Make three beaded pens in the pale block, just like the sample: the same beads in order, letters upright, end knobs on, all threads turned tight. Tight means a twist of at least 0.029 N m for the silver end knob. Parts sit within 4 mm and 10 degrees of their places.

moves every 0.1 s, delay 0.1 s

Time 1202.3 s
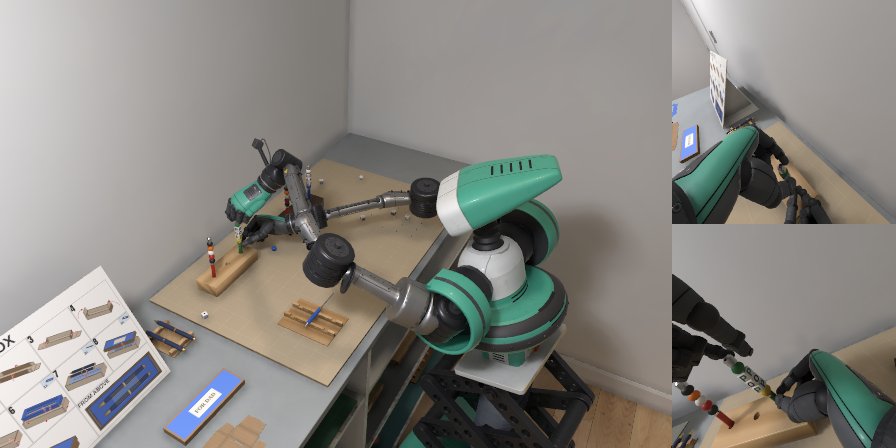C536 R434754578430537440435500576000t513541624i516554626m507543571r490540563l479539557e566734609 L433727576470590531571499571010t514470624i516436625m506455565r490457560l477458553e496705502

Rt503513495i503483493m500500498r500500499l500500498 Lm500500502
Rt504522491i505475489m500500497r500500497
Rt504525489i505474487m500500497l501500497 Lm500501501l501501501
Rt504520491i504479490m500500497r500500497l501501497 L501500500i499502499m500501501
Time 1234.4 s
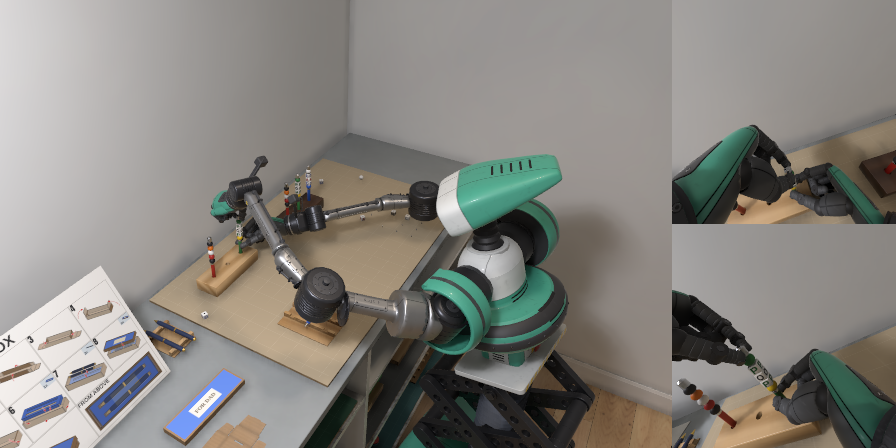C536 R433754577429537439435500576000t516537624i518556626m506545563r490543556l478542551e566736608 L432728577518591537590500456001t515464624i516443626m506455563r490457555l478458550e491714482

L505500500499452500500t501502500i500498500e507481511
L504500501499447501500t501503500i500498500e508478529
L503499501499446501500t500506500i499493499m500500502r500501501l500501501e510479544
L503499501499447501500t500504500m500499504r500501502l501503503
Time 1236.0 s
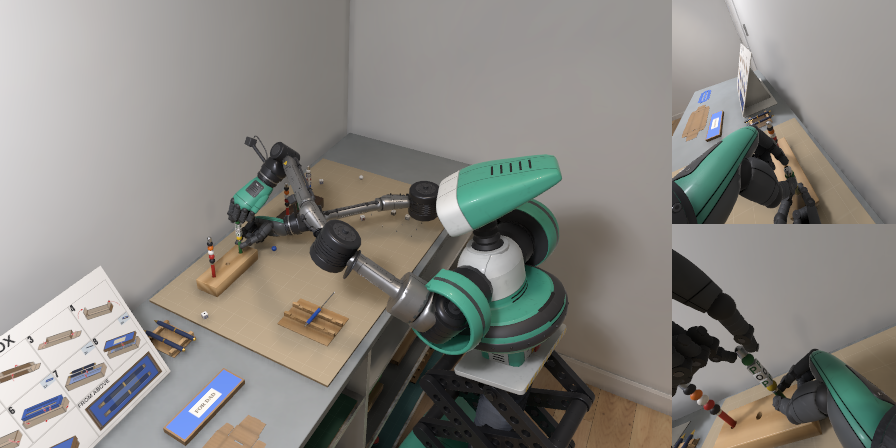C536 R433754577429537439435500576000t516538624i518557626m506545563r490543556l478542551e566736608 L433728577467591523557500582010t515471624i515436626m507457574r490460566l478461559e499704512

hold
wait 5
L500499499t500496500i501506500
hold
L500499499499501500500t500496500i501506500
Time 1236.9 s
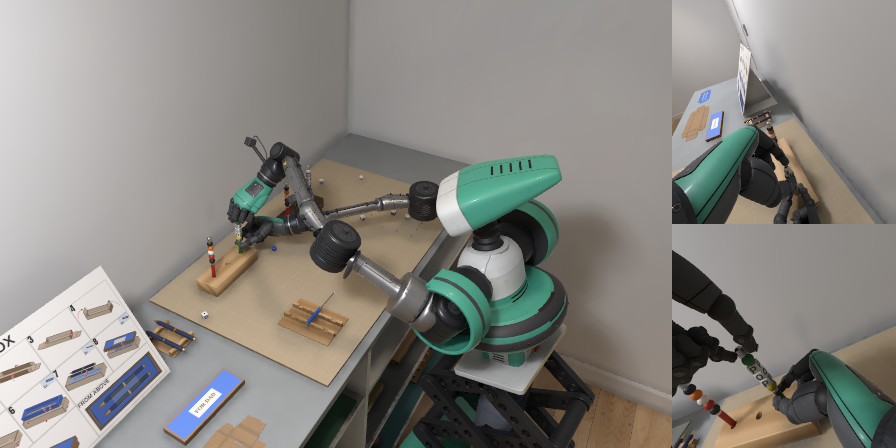C536 R433754577429537439435500576000t516538624i518557626m506545563r490543556l478542551e566736608 L432728577467591523557500582007t515469624i515438626m507457574r490460566l478461559e499704512

Lt500496500i501506500
L500499500500501500500t500496500i501506500
L501499500500503500500t500499500i500503499
Rt503517493i502482492 L500500499500511500500t500495498i500506497m500500499r500500499l501500499
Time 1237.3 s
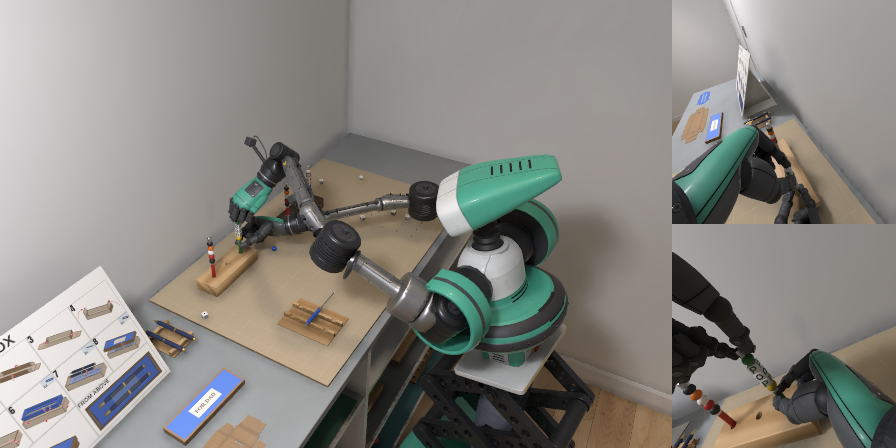C536 R433754577429537439435500576000t516538624i518557626m506545563r490543556l478542551e566736608 L432728576467591523559500581002t515467625i516443627m507457574r490460566l478461559e499704511

L499500499501520500500t501491497i501508496m500500497r500500497l501500497e492497470
L498500498501530499500
L499500498500536499500t500490497i501508497m500500497r500500497
L499500498501537500500i501508498m500500497r500500497l501499497
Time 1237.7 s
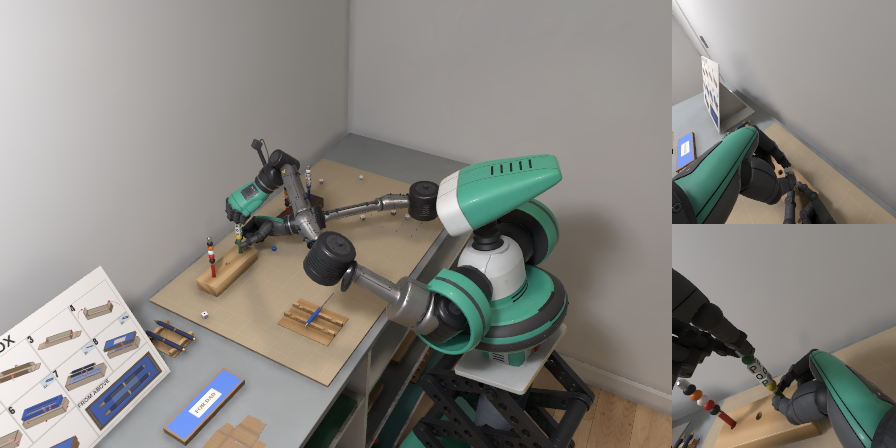C536 R433754577429537439435500576000t517538624i519556626m506545563r490543556l478542551e566736608 L432728576478592533583500556001t515466624i516444625m507457571r490460563l479461557e496704500

L498499499501532500500m500500497e494509468
L499499499500519500500t501491498m500500497r500500497
L500499500500507500500m500500497r500499497l500500498
hold
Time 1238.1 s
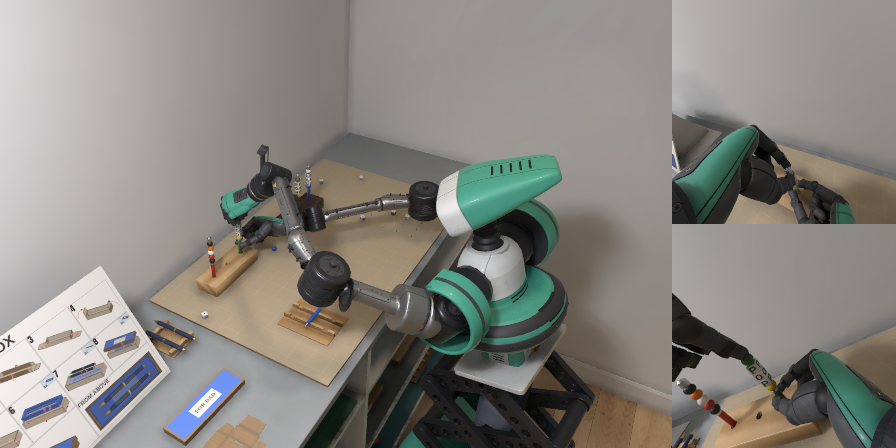C536 R433754577429537439435500576000t517537624i519556626m506545563r490543556l478542551e566736608 L432728576491592539598500521001t515466624i516443626m507457568r490460560l479460554e493707487

L500500500m500500497r500499497l500500498
hold
hold
L499500500500519500500m500499498r500499499l500499499
L498500500500539499500
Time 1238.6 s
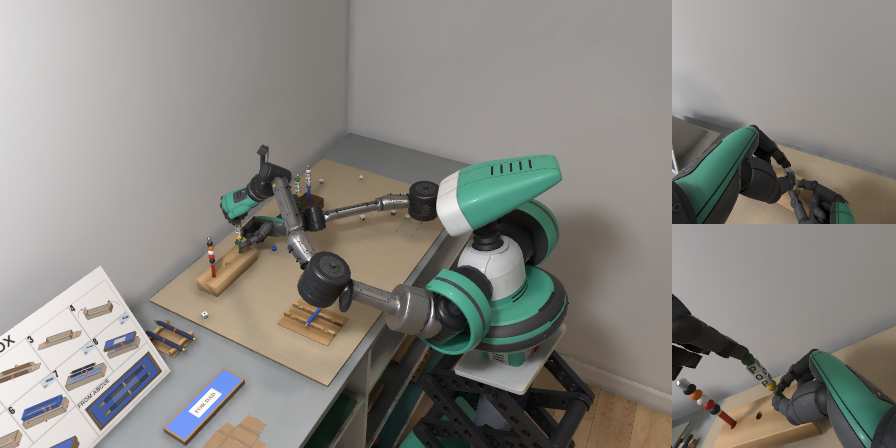C536 R433754577429537439435500576000t517537624i519556626m506545563r490543556l478542551e566736608 L432728576491592539598500521001t515466624i516443626m507456565r490459557l479460552e493707486

L496500499501546499500e495516488
L496499500502543500500m500499499r499499499l500499500e495513500
L497499501502527501500
hold
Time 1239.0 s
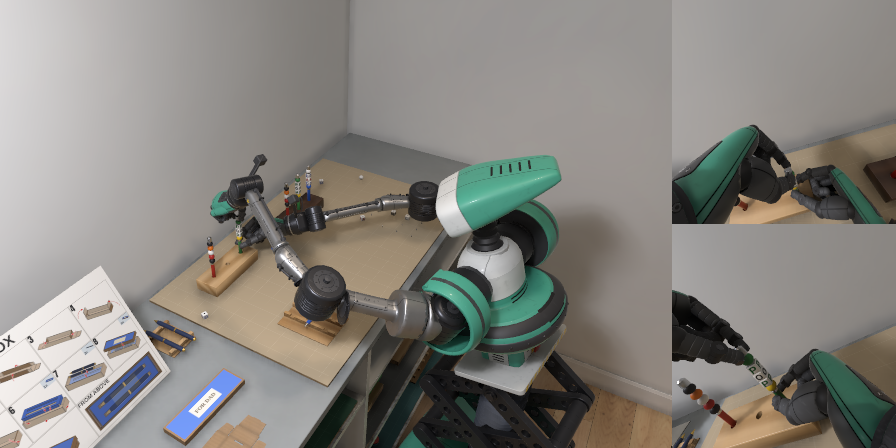C536 R433754577429537439435500576000t517537624i519556626m506545563r490543556l478542551e566737608 L431728576518592536590499457002t515466624i516444626m507455563r490458556l478459551e491713483

hold
L501499499500500500500
hold
hold
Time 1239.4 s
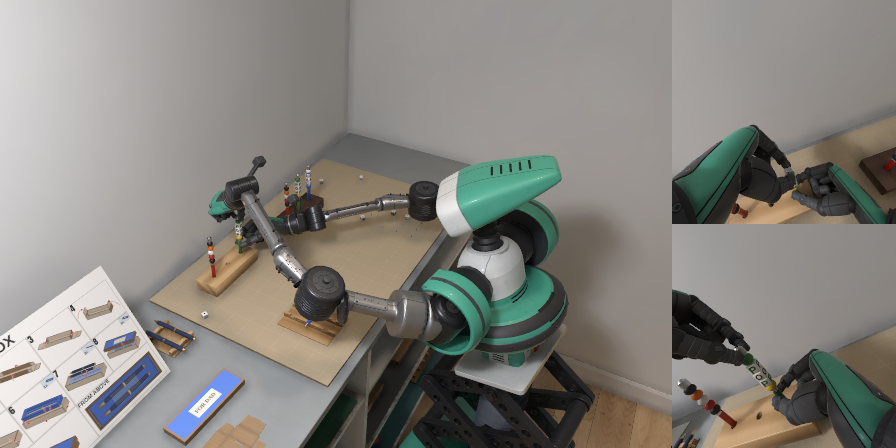C536 R433754577429537439435500576000t517537624i519556626m506545563r490543556l478542551e566736608 L431728576519592536588500453002t515466624i516444626m507455563r490457556l478458551e491714483

L501499500500497500500t501494498i501507498
L501499500500491500500t500498499i500502499
Rt503517494 L502499499500476500500t500501500i500499500
L504500499499461500500t500501500
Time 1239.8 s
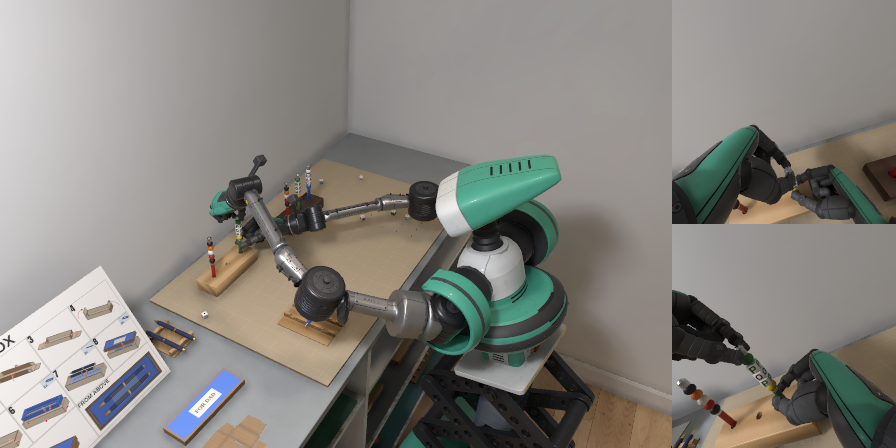C536 R433754577429537439435500576000t517537624i519556626m506545563r490543556l478542551e566736608 L431728576515591537593500463003t515467624i516443626m507455563r490457556l478458551e491714482

L505500500499451500500t501502500i500498500e507479513
L505500501499447500500t501502500i500498500e508477531
L505499501499446501500t500505500i499493500m500500502r500501501l500501501e510479546
L503500502499447501500t500503500m500503504r501503503l500500503e512487559
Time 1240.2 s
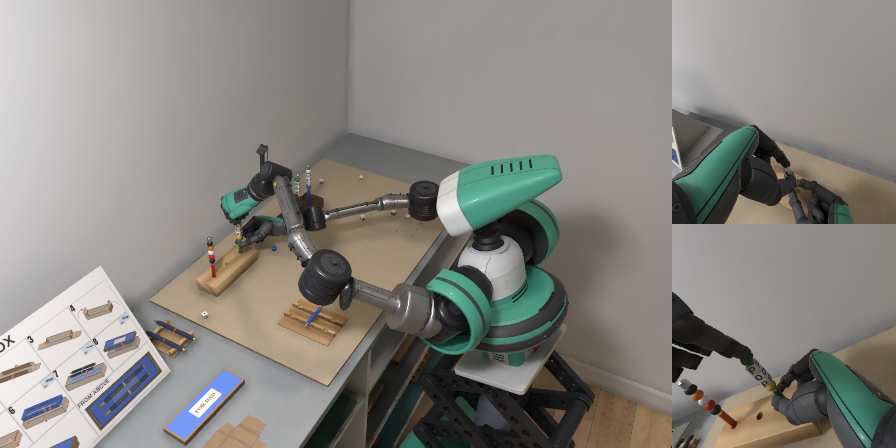C536 R433754577429537439435500576000t518537624i519556626m506545563r490543556l478542551e566736608 L432728576487591538594499534006t515469624i516441626m507455563r490457556l478458551e494706487

L502498502499455501500i499496500m500501504r500502506l500501503
L503500502499466500500m500501507r500501504l501503504
L503499501499481500500t500499500m500500505r500500503l501502505
Lm499500503r500500502l500500503
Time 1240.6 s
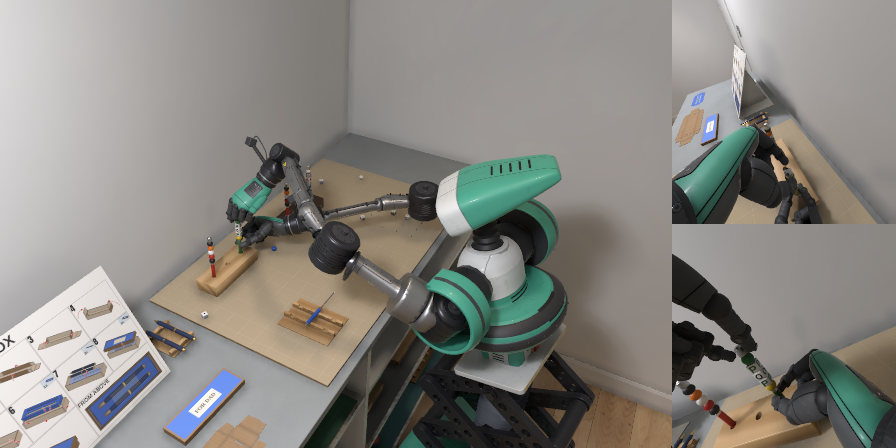C536 R433754577429537439435500576000t518537624i519556626m506545563r490543556l478542551e566736608 L432728577467591524558499581010t515471624i515436626m507456569r490460561l478461555e499703509

Lm499500502r500500502l500499503
L500500499m500500502r500500502l500500502
Lm500500503r500500502
Lr500500502
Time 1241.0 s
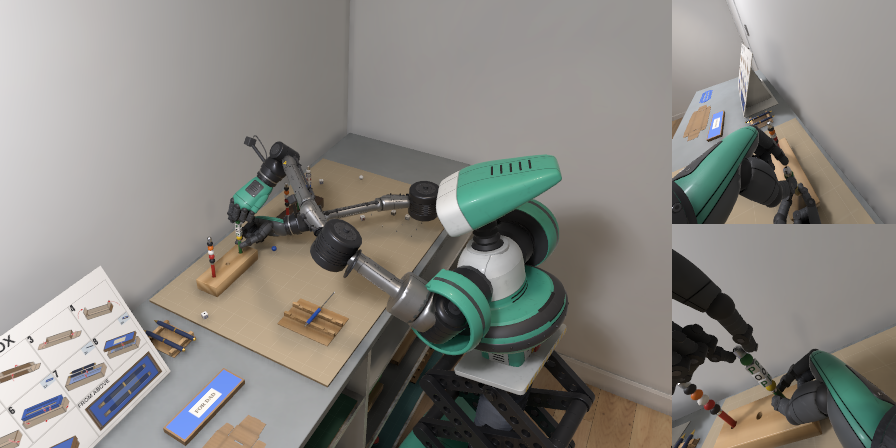C536 R433754577429537439435500576000t518537624i519556626m506545563r490543556l478542551e566736608 L432727576467591523557500582009t515470624i515436626m506457572r490460564l478461559e500704512

Lt500495500i501507500m500500502r500500502
L501500499
Lt500495500i501507500l501500500
Lt500495500i501507500
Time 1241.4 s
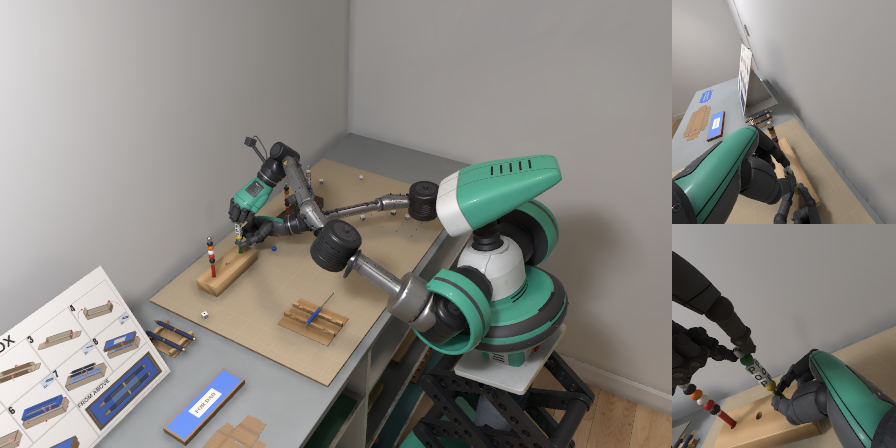C536 R433754577429537439435500576000t518537624i519556626m506545563r490543556l478542551e566736608 L433728576467591523557500582003t515467625i516441626m506457574r490460566l478461559e500704512

L500500500500501500500t500498499i501504498
L500500500500502500500t500494498i501508497m500500498r500500499l500500499
L500500500500507500500t501491497i502509496m500500497r500500497l500500497
L500499499500515500500i501508497m500500497l501500497
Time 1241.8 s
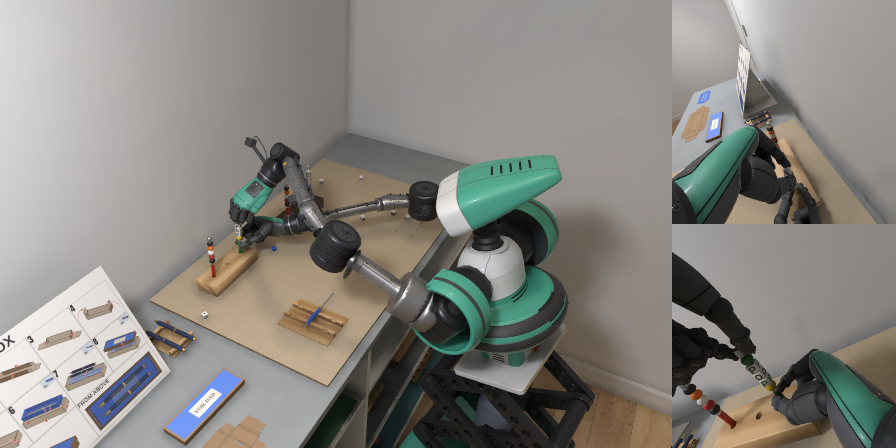C536 R433754577429537439435500576000t518537624i519556626m506545563r490543556l478542551e566736608 L433728577467591524559500581001t515466624i516444626m507457573r490460565l479461559e499704511

L500499498500524500500t501491497i501509497m500500497r500500497e492497464
L499499497501533500500m500500497r500500497l501499498
L498499498501537499500m500500497l500500498
L498499498501536499500m500500497r500500497l500500498
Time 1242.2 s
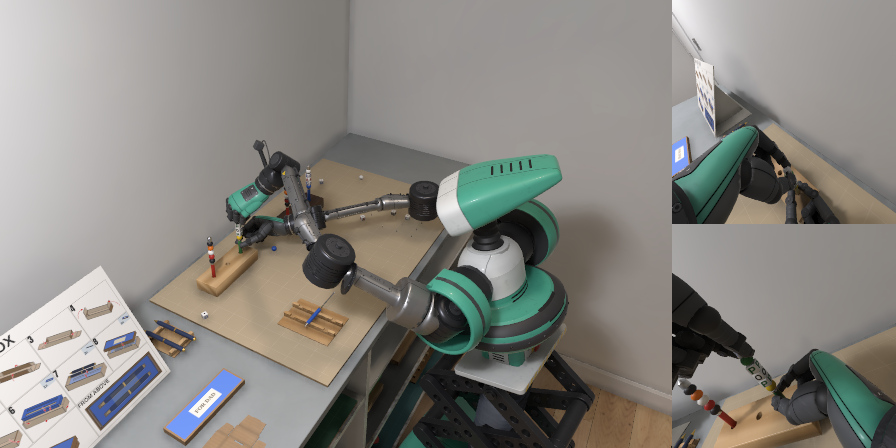C536 R433754577429537439435500576000t518537624i519556626m506545563r490543556l478542551e566736608 L432728576476591533582501557000t516465624i516444625m507457570r490460562l479461556e496703497

L499499499501527500500m500500497r500500497l500500498e495507475
L500499500500513501500
Lm500500497r500499498l500499498
hold
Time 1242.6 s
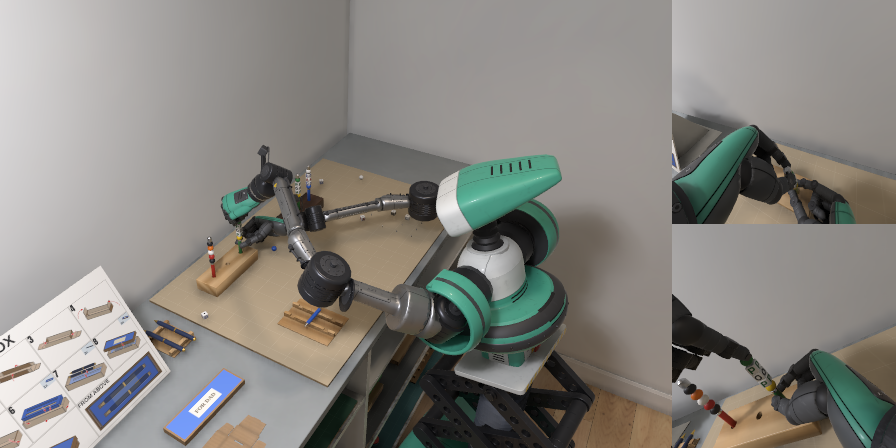C536 R433754577429537439435500576000t518537624i519556625m506545563r490543556l478542551e566736608 L432728576491592539598501522000t516465624i516444626m507456566r490460559l479460553e494707486

hold
L498499499501519499500m500499498r500499499l500499499
L497499500501539499500
L496499499501546500500
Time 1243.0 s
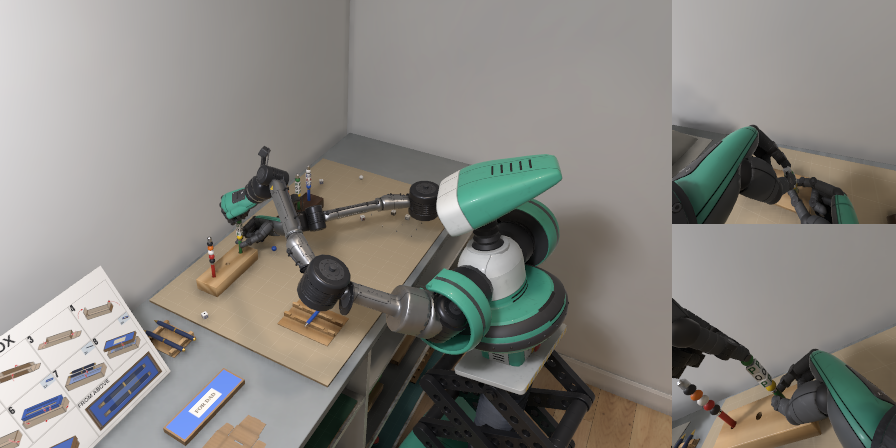C536 R433754577429537439435500576000t518537624i519556625m506545563r490543556l478542551e566736608 L432728577496592540599500511001t516465624i516444626m507456564r490459558l479459552e493708484

L496499500501543500500r499499499l500499499e496512499
L497498501501527500500e498507504
L500498501501510501500
hold
